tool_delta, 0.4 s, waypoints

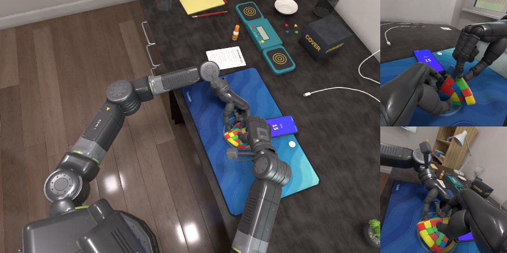R 183 717 320, -20 90 39, 21 -34 91, 3, tips 14 30 124, 17 53 123, 7 44 66, -10 42 59, -22 41 53. L 182 771 348, 1 66 -75, -100 5 3, 24, tips 14 -20 124, 15 -75 126, 6 -44 70, -10 -41 62, -22 -39 56. Camera 801, 2 91 41, 100 -2 0

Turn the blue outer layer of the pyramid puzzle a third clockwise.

R496508503503509524497t501506498i500499500m500500499r499500499l500500500 L500500499500504500498t501498500i500502500m500500501r500500502l500500501
